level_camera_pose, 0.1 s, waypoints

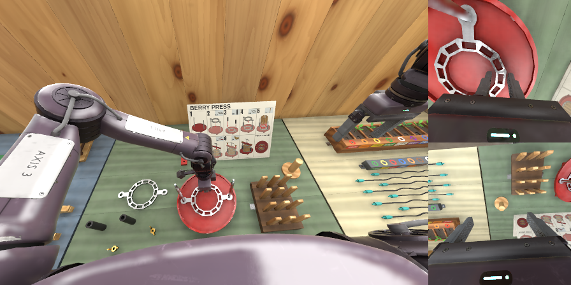R 406 303 266, 0 100 0, -99 0 -10, 110. L -38 632 246, 1 100 -2, -8 2 100, 32. Base. Camera 675, 0 79 62, 100 0 0
R601576316500600500401500490110 L490658312501600498492502600032 B500500500

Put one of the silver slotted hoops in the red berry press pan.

R601576317500600500401500490110 L490658312501600498491502600037
